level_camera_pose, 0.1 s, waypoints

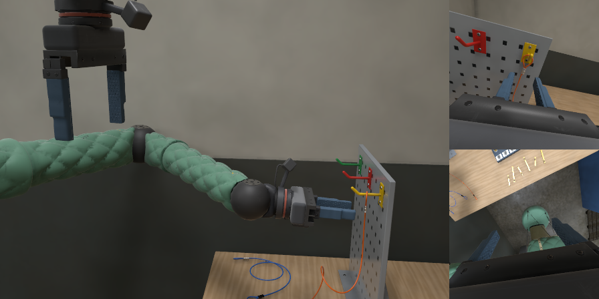R -173 104 560, 0 100 0, -29 0 -96, 110. L 263 351 864, 99 7 -11, -11 0 -99, 40. Camera 649, 0 24 97, 100 0 0
R457526390500600500471500404110 L566588466599507489489500401040

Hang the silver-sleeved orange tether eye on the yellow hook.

L554588467599507489489500401040
